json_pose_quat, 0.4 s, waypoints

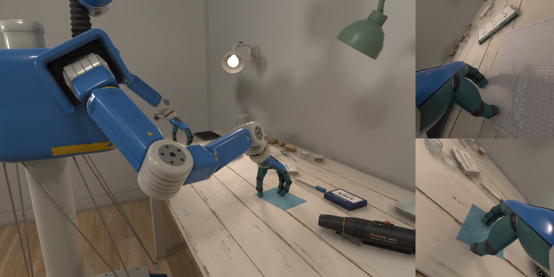R 577 -237 777, -8 -1 -100, 99 9 -8, 57, tips 15 11 124, 21 83 125, 4 83 125. L 419 482 774, 0 0 -100, -82 57 0, 57, tips 14 -9 124, 21 -81 125, 4 -82 125. Camera 169 -1020 1189, 25 94 -25, 96 -26 -4
{"right": {"position": [0.577, -0.237, 0.777], "rotation": [0.025, -0.675, -0.737, 0.030], "gripper": 0.057, "thumb": [0.015, 0.011, 0.124], "index": [0.021, 0.083, 0.125], "middle": [0.004, 0.083, 0.125]}, "left": {"position": [0.419, 0.482, 0.774], "rotation": [0.001, 0.463, -0.886, 0.002], "gripper": 0.057, "thumb": [0.014, -0.009, 0.124], "index": [0.021, -0.081, 0.125], "middle": [0.004, -0.082, 0.125]}}

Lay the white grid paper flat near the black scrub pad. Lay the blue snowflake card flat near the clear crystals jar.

{"right": {"position": [0.577, -0.236, 0.774], "rotation": [0.030, -0.674, -0.738, 0.033], "gripper": 0.058, "thumb": [0.016, 0.011, 0.124], "index": [0.021, 0.084, 0.125], "middle": [0.005, 0.084, 0.126]}, "left": {"position": [0.427, 0.483, 0.770], "rotation": [0.000, 0.463, -0.886, 0.000], "gripper": 0.059, "thumb": [0.014, -0.010, 0.124], "index": [0.021, -0.083, 0.125]}}
